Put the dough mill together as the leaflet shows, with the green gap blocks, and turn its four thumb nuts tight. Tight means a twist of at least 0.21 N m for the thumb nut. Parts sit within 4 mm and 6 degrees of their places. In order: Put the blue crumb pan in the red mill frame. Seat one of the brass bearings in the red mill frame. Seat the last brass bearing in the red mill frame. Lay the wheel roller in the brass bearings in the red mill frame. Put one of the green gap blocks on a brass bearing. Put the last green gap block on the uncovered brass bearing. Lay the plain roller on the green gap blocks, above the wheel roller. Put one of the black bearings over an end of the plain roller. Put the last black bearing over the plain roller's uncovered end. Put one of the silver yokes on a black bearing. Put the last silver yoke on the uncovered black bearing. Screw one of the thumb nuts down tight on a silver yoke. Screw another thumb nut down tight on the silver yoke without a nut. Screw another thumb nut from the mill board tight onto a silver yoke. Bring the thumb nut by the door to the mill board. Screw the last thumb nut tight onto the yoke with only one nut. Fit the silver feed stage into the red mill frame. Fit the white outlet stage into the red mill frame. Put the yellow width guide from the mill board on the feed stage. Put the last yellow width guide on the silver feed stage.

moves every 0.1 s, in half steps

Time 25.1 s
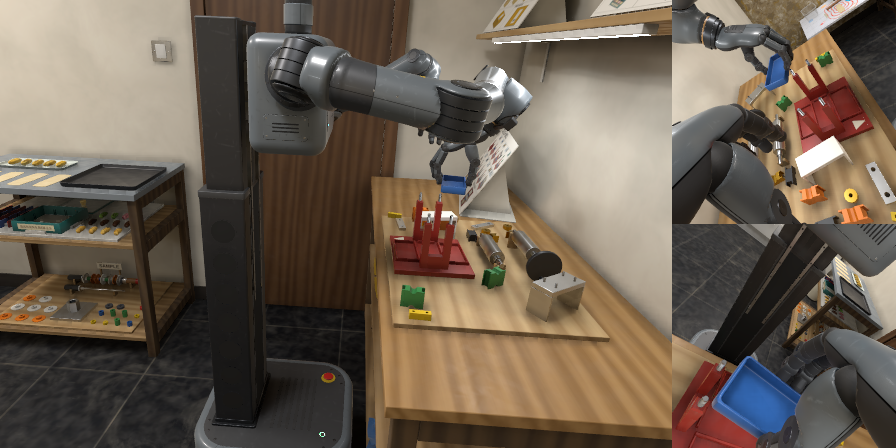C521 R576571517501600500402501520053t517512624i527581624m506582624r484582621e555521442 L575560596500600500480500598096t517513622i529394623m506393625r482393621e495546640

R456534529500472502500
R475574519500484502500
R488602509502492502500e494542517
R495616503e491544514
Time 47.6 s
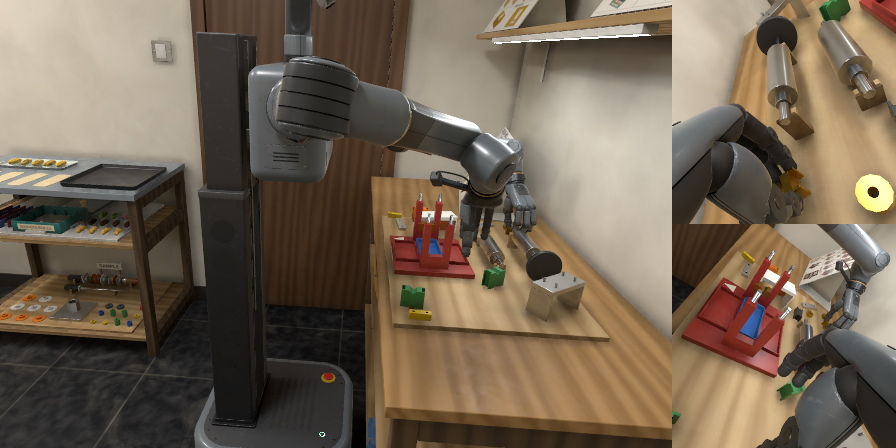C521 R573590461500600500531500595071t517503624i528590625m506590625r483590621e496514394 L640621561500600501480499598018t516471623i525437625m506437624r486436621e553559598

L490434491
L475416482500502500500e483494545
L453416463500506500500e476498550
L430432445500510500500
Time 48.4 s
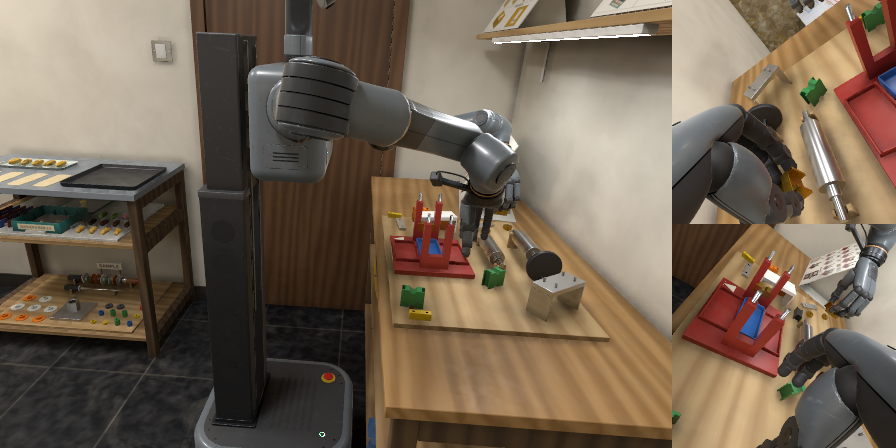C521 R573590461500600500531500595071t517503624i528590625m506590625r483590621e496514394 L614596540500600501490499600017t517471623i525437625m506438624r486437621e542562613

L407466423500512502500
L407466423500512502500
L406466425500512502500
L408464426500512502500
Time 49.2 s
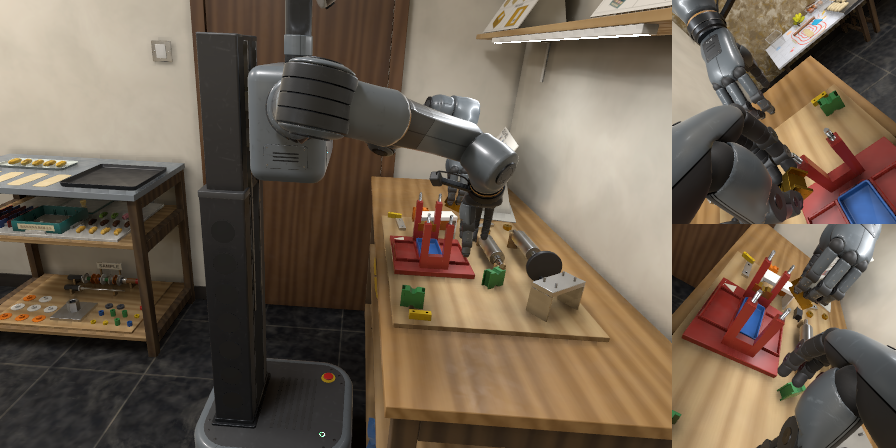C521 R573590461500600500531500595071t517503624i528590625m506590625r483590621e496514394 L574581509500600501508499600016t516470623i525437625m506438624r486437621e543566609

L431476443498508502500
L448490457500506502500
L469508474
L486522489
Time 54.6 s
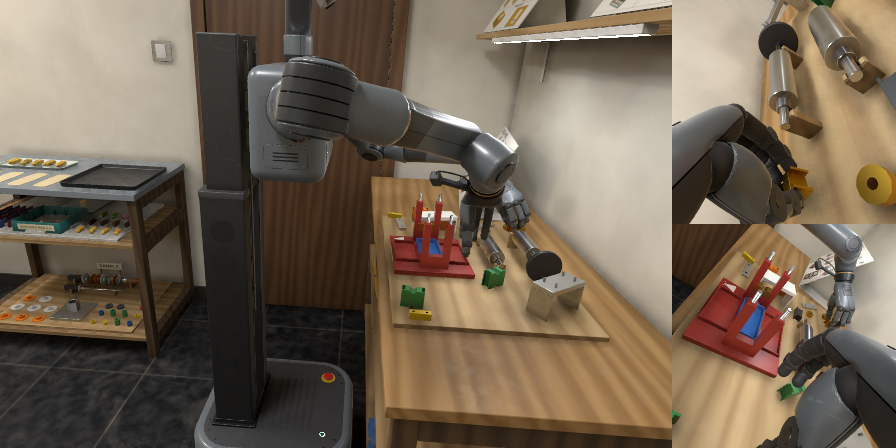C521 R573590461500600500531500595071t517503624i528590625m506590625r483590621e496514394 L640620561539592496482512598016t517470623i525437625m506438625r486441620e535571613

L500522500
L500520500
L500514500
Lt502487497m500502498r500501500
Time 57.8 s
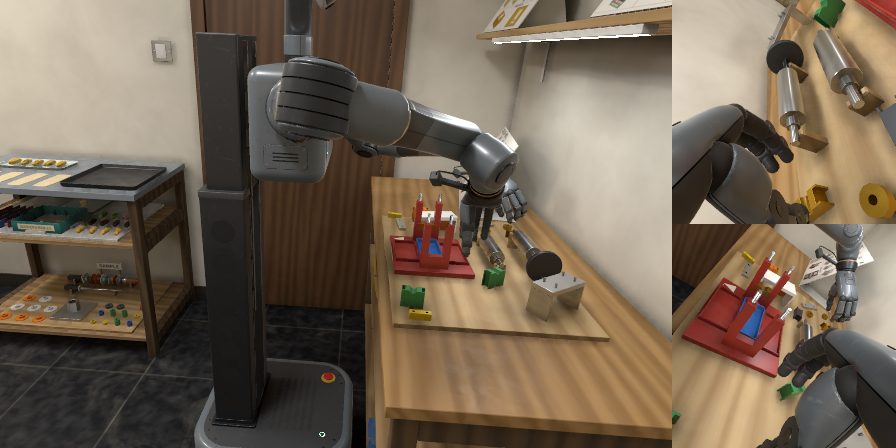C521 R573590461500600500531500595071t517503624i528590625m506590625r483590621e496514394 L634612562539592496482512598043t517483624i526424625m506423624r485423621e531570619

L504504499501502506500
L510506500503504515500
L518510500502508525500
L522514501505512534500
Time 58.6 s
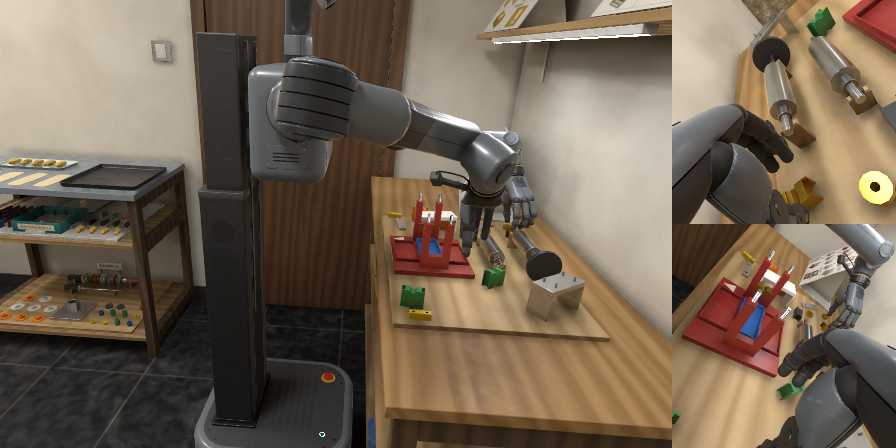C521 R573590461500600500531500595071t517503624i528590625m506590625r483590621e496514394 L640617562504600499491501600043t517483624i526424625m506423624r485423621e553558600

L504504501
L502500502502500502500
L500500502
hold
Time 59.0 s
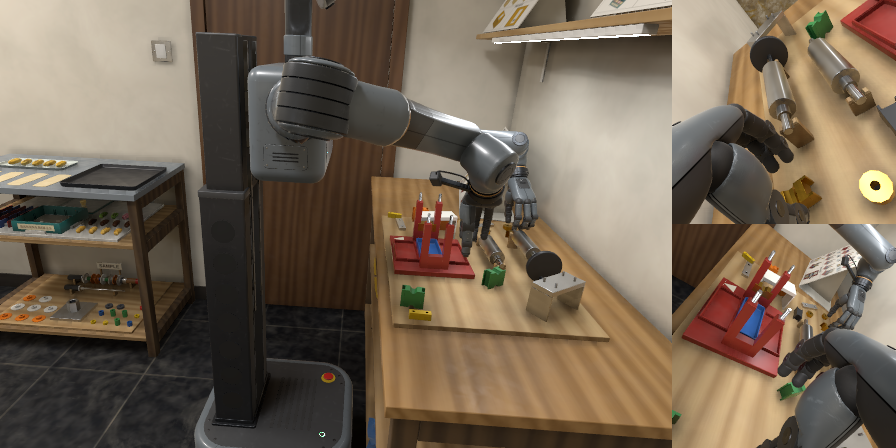C521 R573590461500600500531500595071t517503624i528590625m506590625r483590621e496514394 L640617562500600500493500600043t517483624i526424625m506423624r485423621e555555596

L500504500t500497500i500504500m500502500r500503500
L502512502500502500500t500495500i499506500m500505500r500505500
L502522502500504500500t500495500r500505500
L502528502t500496500i499506500m500505500r500505500
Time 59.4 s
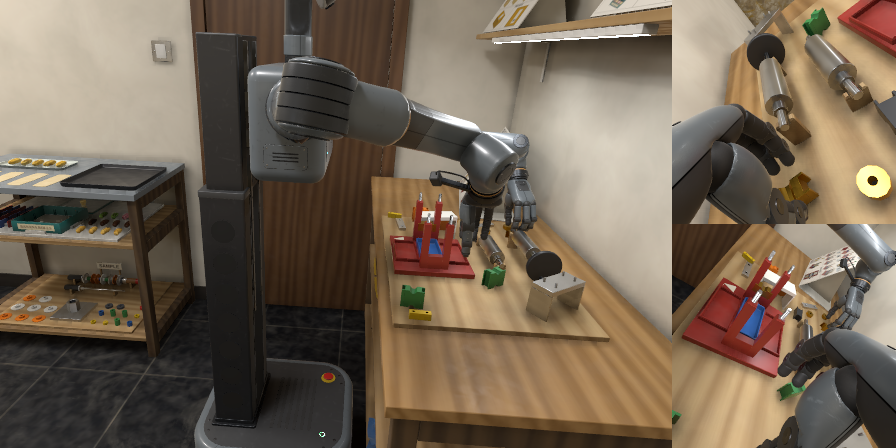C521 R573590461500600500531500595071t517503624i528590625m506590625r483590621e496514394 L640620562500600500494500600034t517479624i526429625m506427624r485428621e556554594

L500530502t500496500i499506500m500505500r500505500
L500522502t500496500i499506500r500506500
L500512502t500496500i500501499m500505500r501506500
L500506500t500496500m500505500r501506500
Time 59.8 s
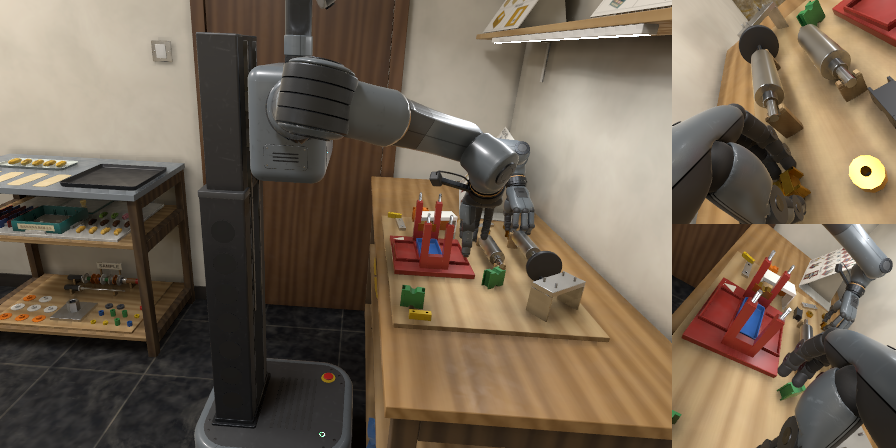C521 R573590461500600500531500595071t517503624i528590625m506590625r483590621e496514394 L640624562500600500494500600024t517475624i525434625m506433624r486434621e557554590

Lt500496500i500499500m500505500r500501500
Lt500496500i500499500m500505500
L500500502t500499500m500500499r500501499
Lt500493498i500503499m500501499
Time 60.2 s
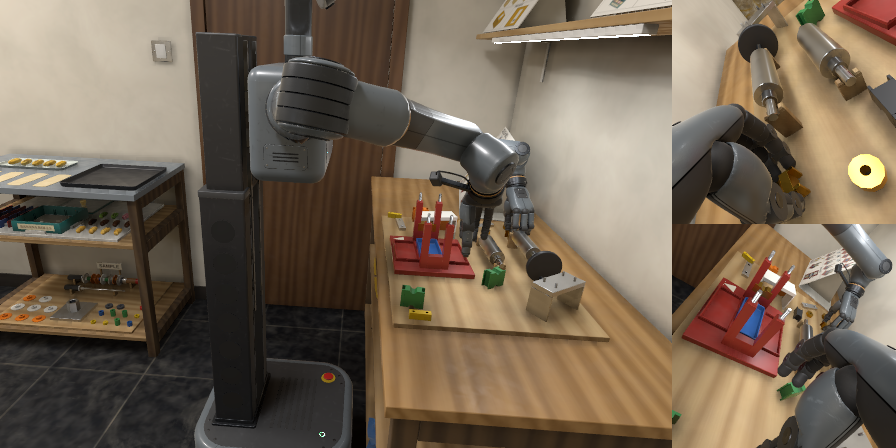C521 R573590461500600500531500595071t517503624i528590625m506590625r483590621e496514394 L640625562500600500494500600021t517473624i525433624m506436625r486436621e558554590

Lt501488496i500506498m500503498
Lt501485495i499507498m500505498r500502500
L500498500t501487496
L500494500i499507499m500506499r500502499
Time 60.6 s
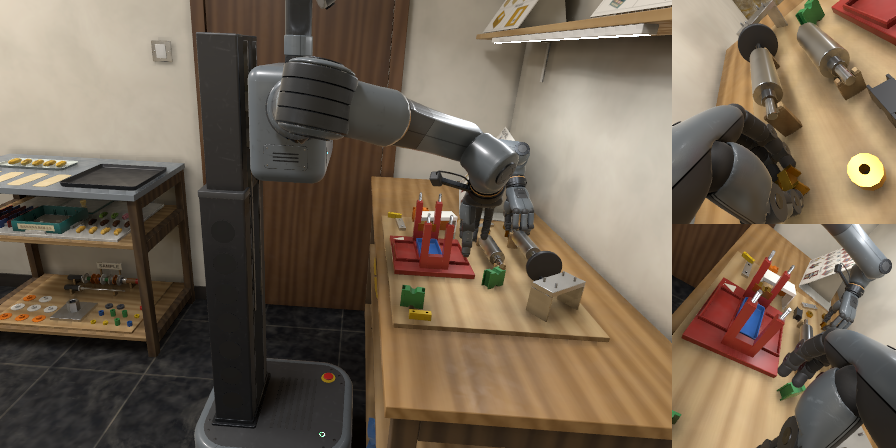C521 R573590461500600500531500595071t517503624i528590625m506590625r483590621e496514394 L640625562500600500494500600018t518470623i525434624m506436624r486437621e557554590

L500488500r500503499
L500474500m500506498
L497460497500502500500
L484440488
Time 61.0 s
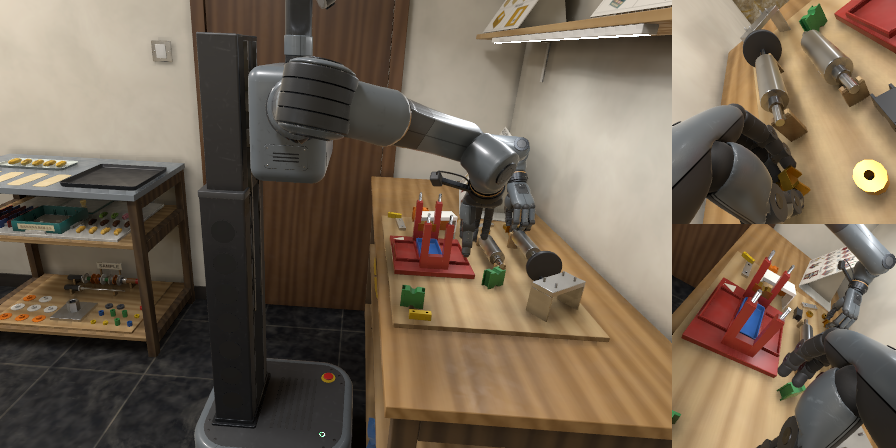C521 R573590461500600500531500595071t517503624i528590625m506590625r483590621e496514394 L640620562500600500495500600018t518470623i525435624m506436625r486437621e556555594

L468426476500502500500
L444432456500504500500e463518565
L424446438500506500500
L412456429500506502500
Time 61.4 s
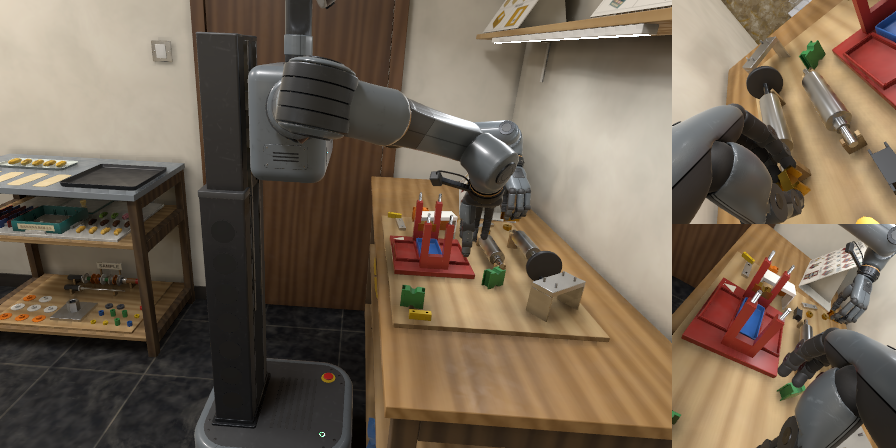C521 R573590461500600500531500595071t517503624i528590625m506590625r483590621e496514394 L629607554500600501497499600018t518470623i525435624m506436624r486438621e548559607

L411458424500506502500
L411460424500506502500
L409460424500508502500
L409460424498508502500
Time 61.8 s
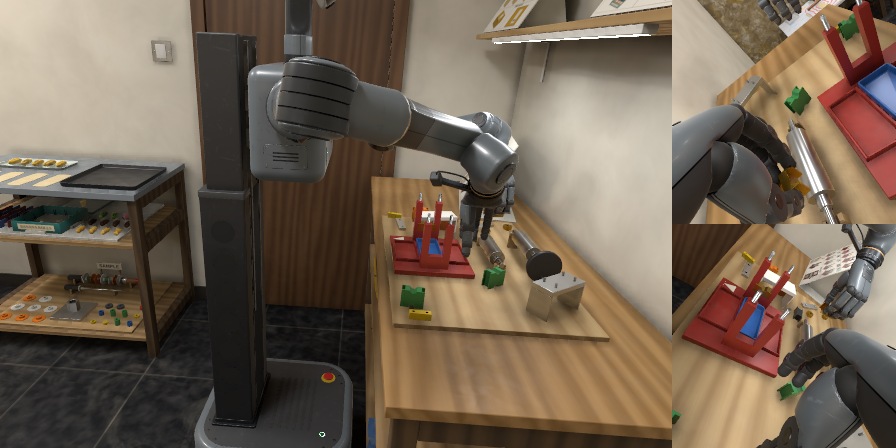C521 R573590461500600500531500595071t517503624i528590625m506590625r483590621e496514394 L610598538500600501501499600018t518470623i525435624m506436624r486438621e542563613

L411460424498506502500
L411460424500506502500
L410460426500506502500t499487497
L410460426500506500500
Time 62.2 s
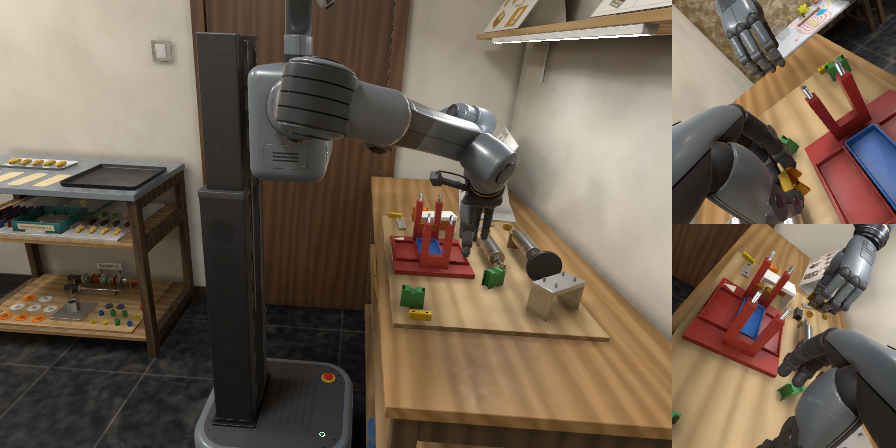C521 R573590461500600500531500595071t517503624i528590625m506590625r483590621e496514394 L591589522500600500505500600018t518470623i525435624m506436624r486438621e541565613

L410460426500506500500
L414460427500506502500
L419464432500506502500
L433474444
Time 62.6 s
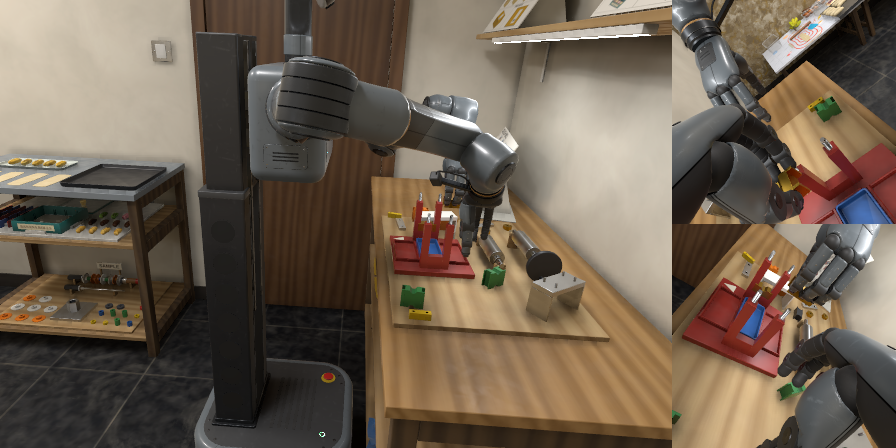C521 R573590461500600500531500595071t517503624i528590625m506590625r483590621e496514394 L572581507500600501509499600018t517471623i525435624m506436624r486437621e544566607

L448486459500504500500
L470506477
L486522491
L497520497
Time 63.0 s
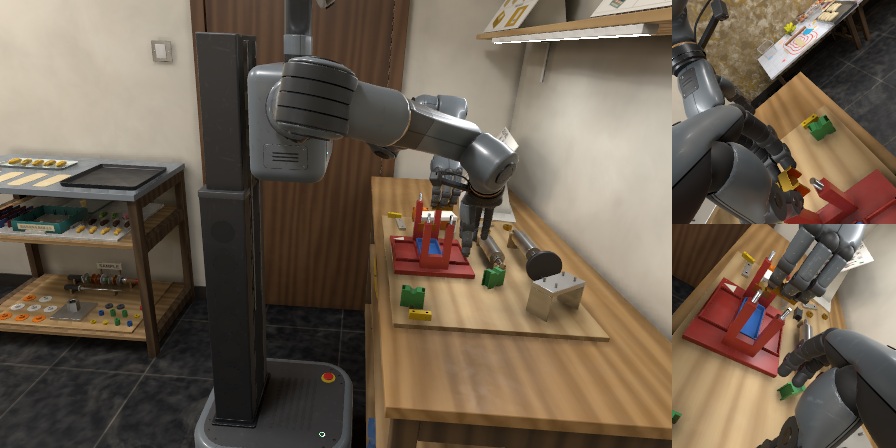C521 R573590461500600500531500595071t517503624i528590625m506590625r483590621e496514394 L565581501500600501511499599018t517471623i525435624m506436624r486437621e545567604

L500506500
hold
hold
L498500498496502499500t501486496
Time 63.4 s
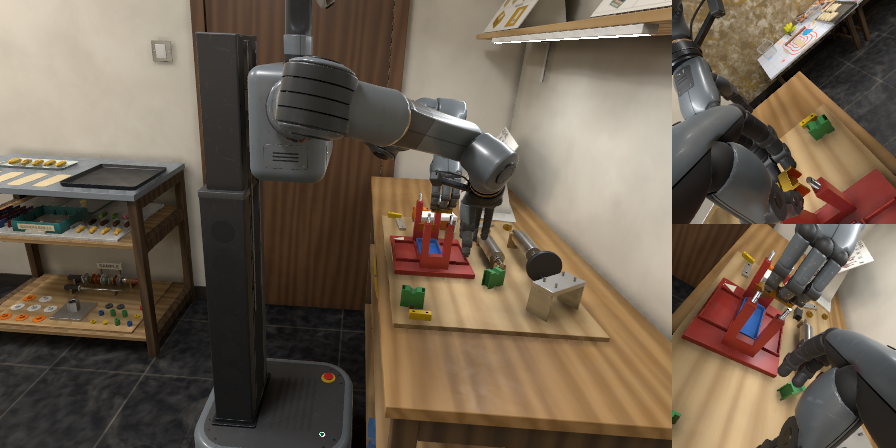C521 R573590461500600500531500595071t517503624i528590625m506590625r483590621e496514394 L565582501500600500511500599018t517471623i525435624m506436624r486437621e545567604

L499504494497504497500
L501516496498504498500
L500526498
L498532502
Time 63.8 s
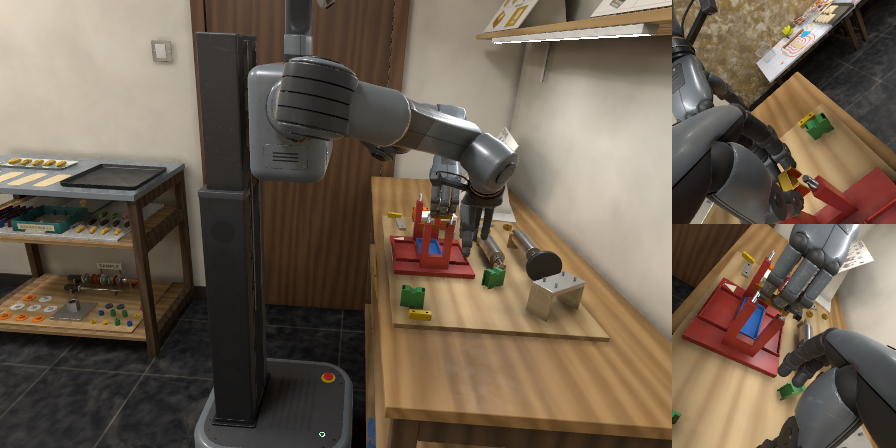C521 R573590461500600500531500595071t517503624i528590625m506590625r483590621e496514394 L565586500501600499514501599018t517471623i525435624m506436624r486437621e543569604

L498532502
L500530502
L500532500
L500542500
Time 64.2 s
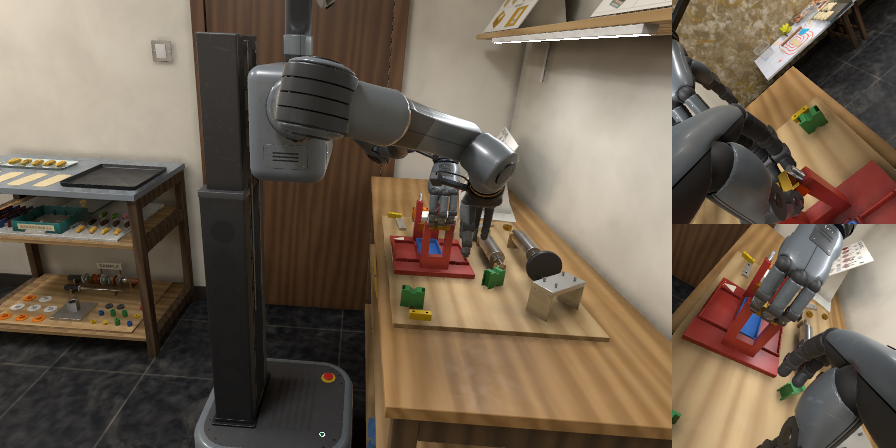C521 R573590461500600500531500595071t517503624i528590625m506590625r483590621e496514394 L565593500501600499514501599018t517471623i525435624m506436624r486437621e541571605

L500552500
L500558502
L500554502
L500544502
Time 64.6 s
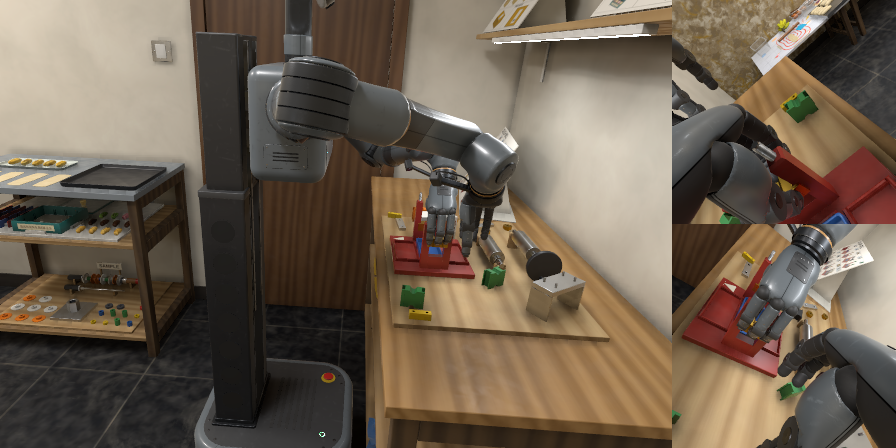C521 R573590461500600500531500595071t517503624i528590625m506590625r483590621e496514394 L564605500501600499514501599018t517471623i525435624m506436624r486437621e537574606

L500530502
L500514502
hold
hold
Rt500504500i500495500m500495500r500495500 Lt501493498i500503499m500503499r500501500
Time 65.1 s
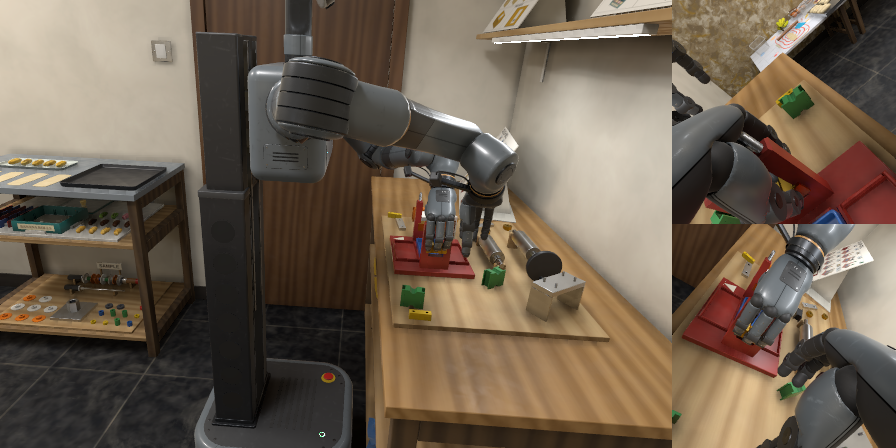C521 R573590461500600500531500595070t517503624i527590625m506590625r484590621e496514394 L564608500501600499514501599018t517471623i525435624m506436624r486437621e536575606

Lt500501500i500501500m500501500r500501500
L500496502i500499500m500499500r500499500
Rt500501500m500499500 L500492500t500502500i500498500m500498500r500498500
Rt500505500i500496500m500499500 L500480500t500502500i500498500m500498500r500497500
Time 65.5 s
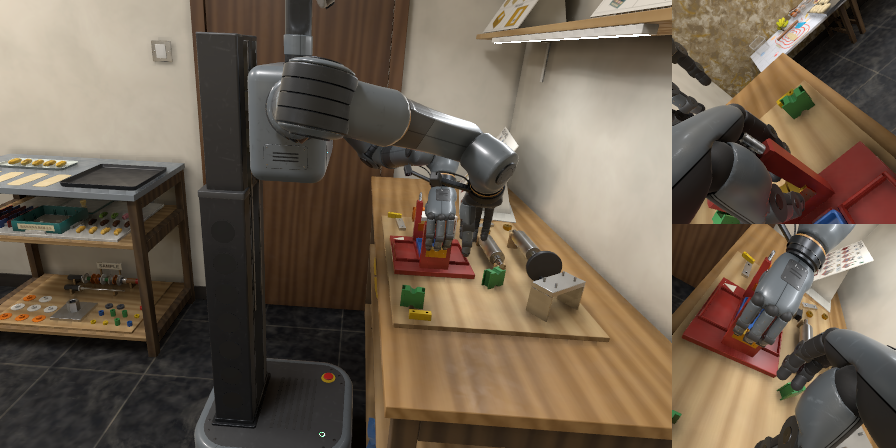C521 R573590461500600500531500595062t517507624i527585625m506585625r484586621e496514394 L564607500501600499514501599022t517472624i525433625m506435625r486436621e536575606

Rt500499500i500499500 L500464500t500504500i500497500m500496500r500495500
Rt500505500i500497500m500498500 L500444500t500504500m500496500r500495500
R502500502t500500499i500502500m500500499 L498428500i500498500r500496500
R508502510500506500500m500501500 L500420500m500498500
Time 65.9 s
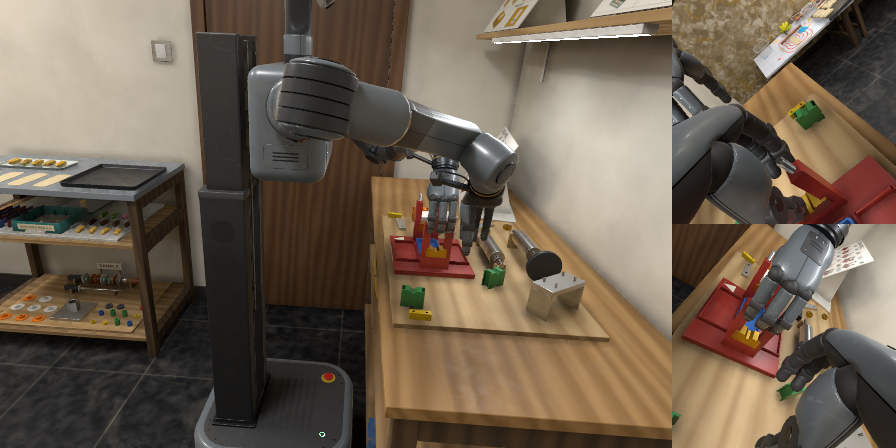C521 R574590462500600500532500595058t517510623i527583625m506584624r484586621e497514394 L564594500501600499514501599029t517476624i526430625m506430625r485430621e539572606

R518504519500512500500t500499500m500501500 L500420502
R536506533500522500500 L502428519500498500500
R552510549500532500500 L507438541500496500500
R569514567500544500500 L512460573500492500500
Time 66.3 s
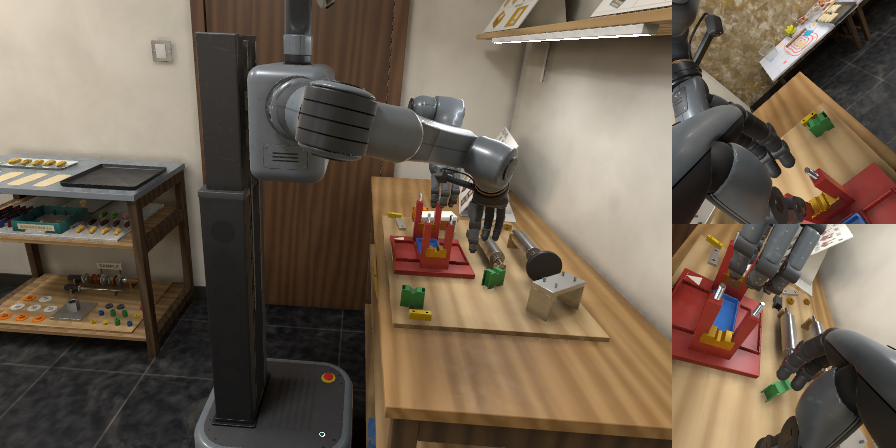C521 R582592470500600500549500587060t517509624i527585625m506585624r484586621e503520395 L566580506502600499511501599030t517477623i526430625m506430625r485430621e543567608

R582514580500552500500 L517478598500488502500
R589514588500554498500 L519490613502486502500e442492575
R591516588500556498500 L522492618502486500500
R591518588500558498500 L520494617502486500500
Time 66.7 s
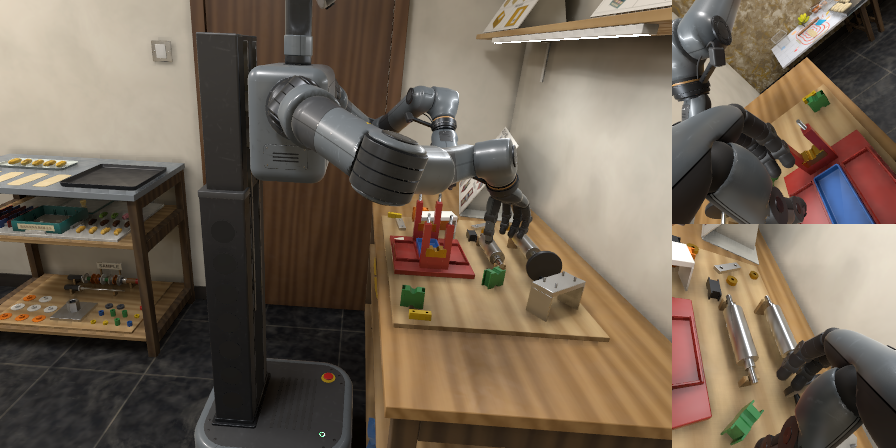C521 R601595488498600500580501561060t517509624i527585625m506585624r484586621e522537403 L570577530502600499501501600030t517477623i526430625m506430625r485430621e531564623

R593518589500558498500 L520492617502486502500
R593518589500558498500 L522492618502486502500
R589518586498556498500 L522492620502486502500
R586516583498554498500 L522494620502486500500e435486534
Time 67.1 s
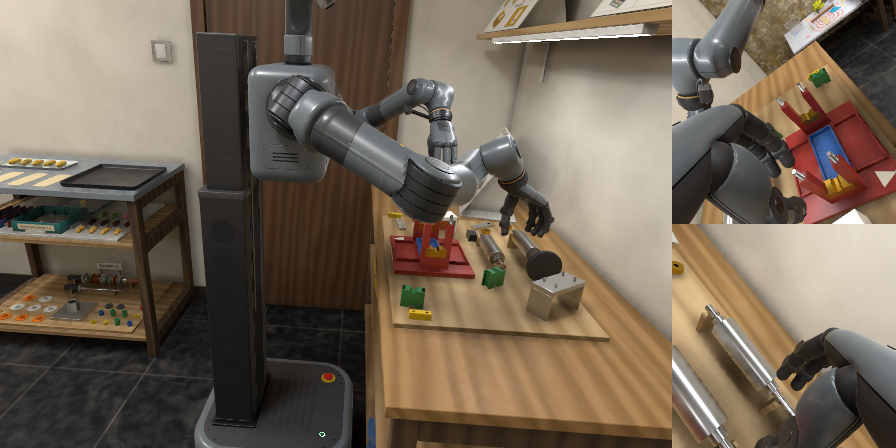C521 R621599506498600500597502523060t517509624i527585625m506585624r484586621e541551424 L575575556501600499490501600030t517477623i526430625m506430625r485430621e516560636

R577514575498550498500 L520494617502486500500
R562514561498540498500 L521492607502488502500
R547518544500530498500 L519492595502490502500
R530526523500518498500 L515496571502492500500
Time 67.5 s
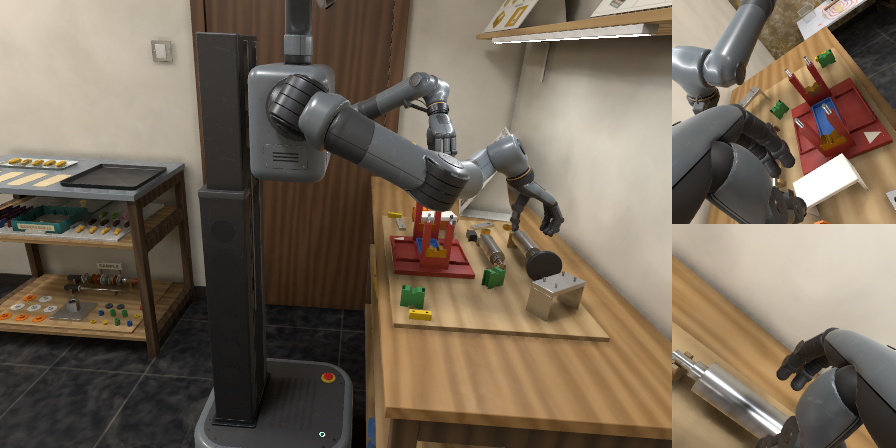C521 R633603518499600500600501496060t517509624i527585625m506585624r484586621e551554447 L579574578500600499482501598030t517477623i526430625m506430625r485430621e505558640

R515532507500508498500 L508498547502494500500
R504522501 L503498521502496500500
L501500506
hold
hold
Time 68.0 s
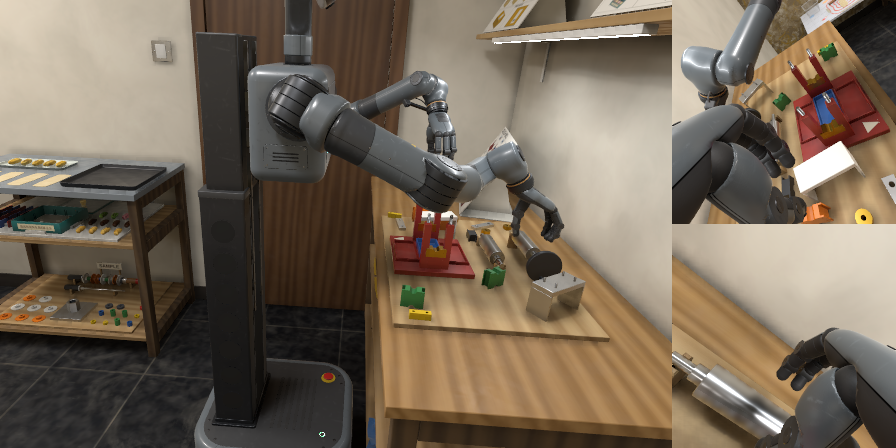C521 R634607518499600500600501495060t517509624i527585625m506585624r484586621e551555450 L580574582500600500479500598030t517477623i526430625m506430625r485430621e503557641

R500518500t500503500i500497500m500497500r500497500
R500534498t500505500i499495500m500495500r501495500e497506503
R500542500i499495500m500495500r500495500
R500538500t500504500i500495500m500495500r500495500
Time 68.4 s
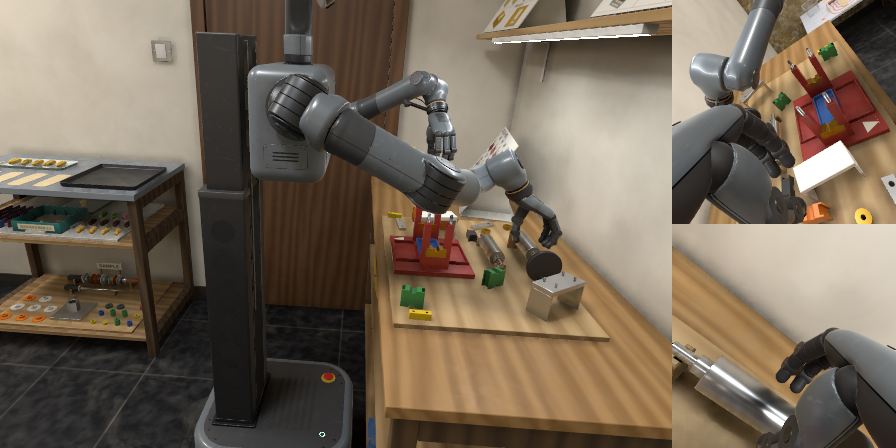C521 R635612518499600500600501495052t517513624i527581625m506581625r484581621e550557451 L580574582500600500479500598030t517477623i526430625m506430625r485430621e503557641

R498532500t500504500i500495500m500495500r500495500
R500518500i500495500m500495500r500495500
R500508500t500504500i500495500m500495500r500496500
Rt500504500i500495500m500495500r500495500
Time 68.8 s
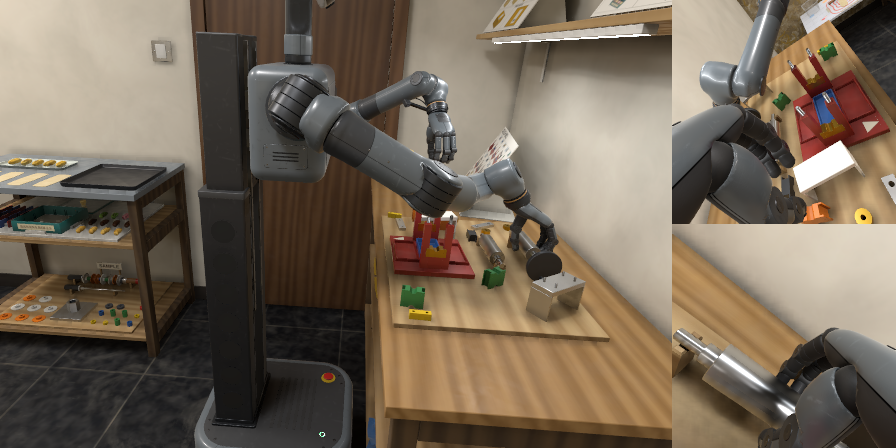C521 R634617518499600500600501495042t517517624i526575625m506575625r485576621e550559452 L580574582500600500479500598030t517477623i526430625m506430625r485430621e503557641

Rt500504500i500501500m500495500r500496500
Rt500504500i500501500m500501500r500496500
Rt500501500r500501500
Rt501511498i499492499m500496499r500499500
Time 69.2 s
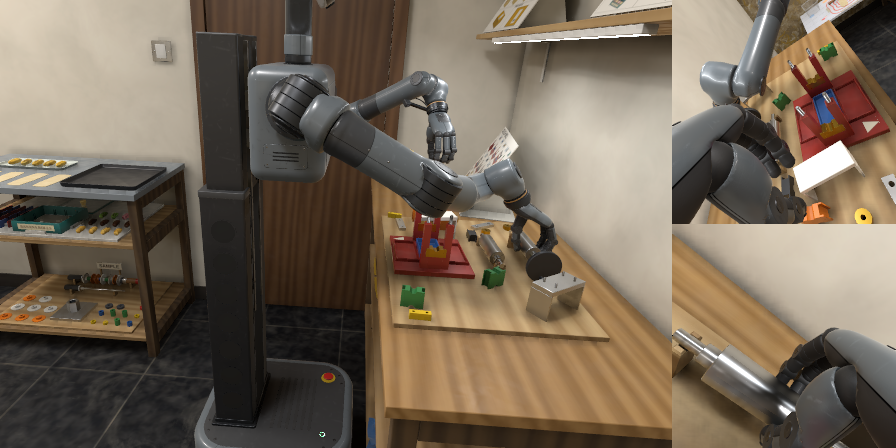C521 R634617518499600500600501495039t517520624i526575625m506575625r485574621e550559452 L580574582500600500479500598030t517477623i526430625m506430625r485430621e503557641

Rt502523494i499486497m500491498r500497500
Rt503531490i498481496m500488497r500495499
hold
Rt503531490i499482496m500489497r500495499
R500494500
R498488500
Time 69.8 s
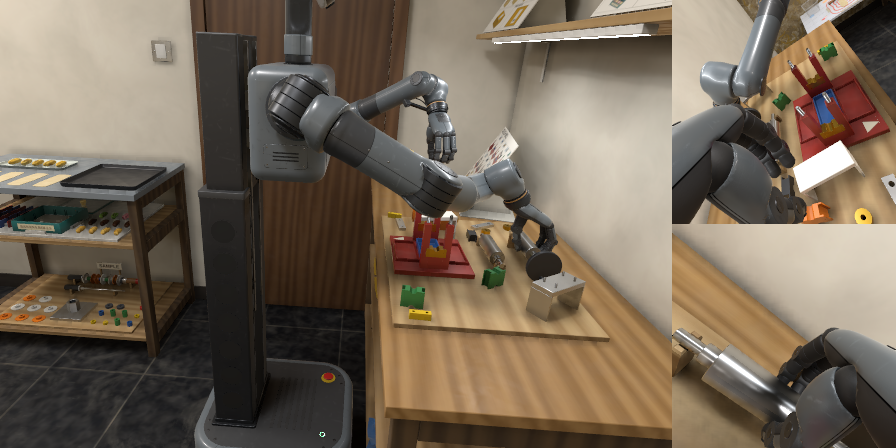C521 R634617518499600500600501495034t517522623i526572625m506573625r485573621e550559452 L580574582500600500479500598030t517477623i526430625m506430625r485430621e503557641

R492476500
R482464500
R457456500
R433448499e492494455
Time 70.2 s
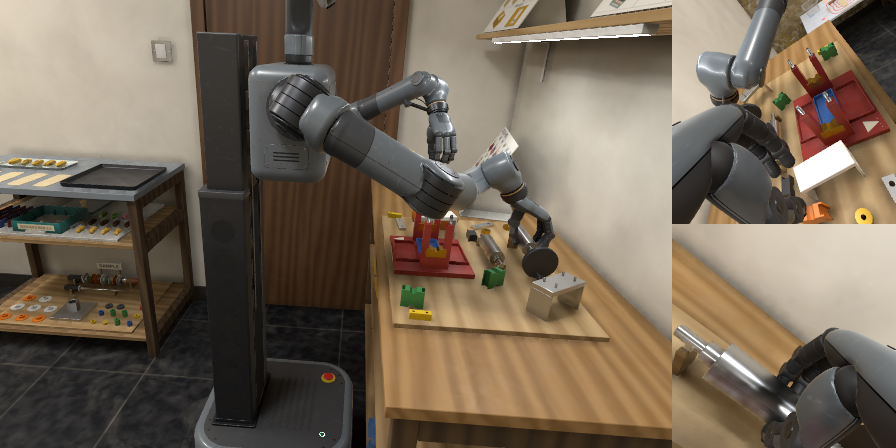C521 R630612518499600500600501495034t517522623i526572625m506573625r485573621e549558448 L580574582500600500479500598030t517477623i526430625m506430625r485430621e503557641

R422446499e488494452
R420446498498500500500e487496458
R418448498e486496464
R418448498e487496468
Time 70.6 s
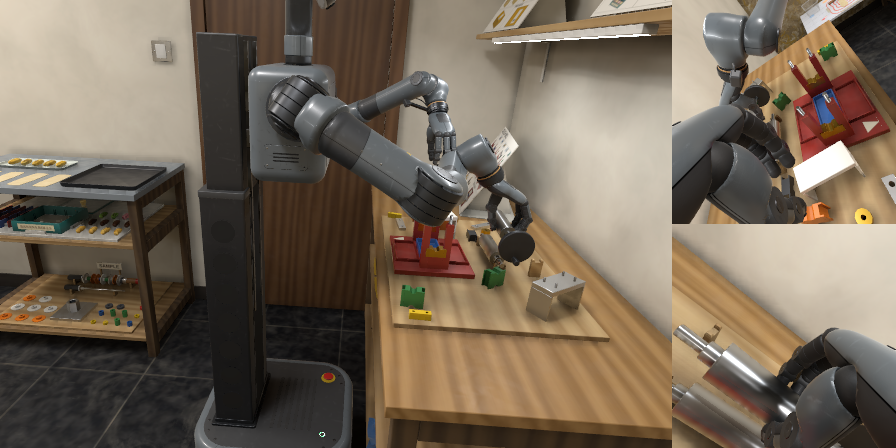C521 R613601518500600500600500494034t517522624i526572625m506572625r485573621e546558438 L580574582500600500479500598030t517477623i526430625m506430625r485430621e503557641

R418448500e490496473
R416450499e491496477
R418448498e492496482
R418448500e495496487
